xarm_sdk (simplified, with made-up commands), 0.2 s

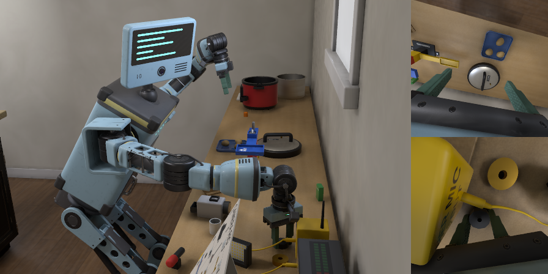R 657 -440 16, 0 0 -100, -82 -57 0, 37. L 403 318 309, 21 -1 -98, -1 100 -1, 110. Base. Camera 650 -1683 792, -16 93 -33, 99 16 -3
right.set_servo_cartesian([656.8, -440.4, 15.8, -179.8, 0.1, -55.2])
right.set_gripper_position(289)
left.set_servo_cartesian([403.3, 317.7, 309.2, -179.4, 12.2, -179.5])
left.set_gripper_position(850)
base.move(0.0, 0.0, 0.0)

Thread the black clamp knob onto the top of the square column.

right.set_servo_cartesian([656.7, -440.4, 15.8, -179.8, 0.1, -55.2])
right.set_gripper_position(255)
base.move(0.1, -0.1, 0.0)
